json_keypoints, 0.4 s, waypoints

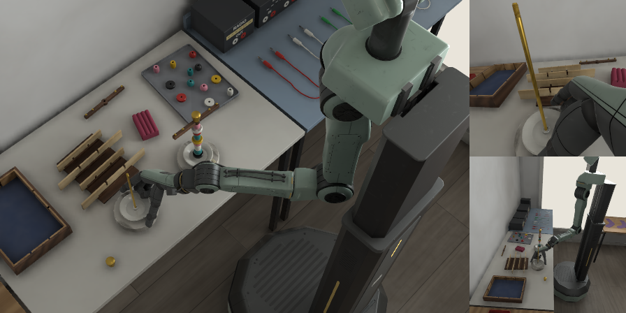R 450 359 49, 9 67 -73, 99 -14 0, 82, tips 20 -13 147, 20 125 148, 8 52 89, -13 48 79. Base. Camera -325 785 1726, 35 -38 -85, -71 -70 2
{"arm": {"points": [438.8, 278.0, 136.8, 399.3, 365.9, 49.0, 500.6, 351.7, 48.7], "thumb": [19.8, -12.8, 147.4], "index": [19.6, 124.7, 148.5], "middle": [7.8, 52.4, 89.4], "ring": [-13.5, 48.0, 79.4]}, "base": [0.0, 0.0, 0.000]}

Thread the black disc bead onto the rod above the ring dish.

{"arm": {"points": [457.1, 274.9, 212.0, 427.2, 350.8, 115.6, 505.2, 340.9, 115.6], "thumb": [20.0, 5.8, 148.5], "index": [19.6, 111.3, 150.2], "middle": [7.8, 52.3, 89.3], "ring": [-13.4, 47.8, 78.8]}, "base": [0.0, 0.0, 0.001]}
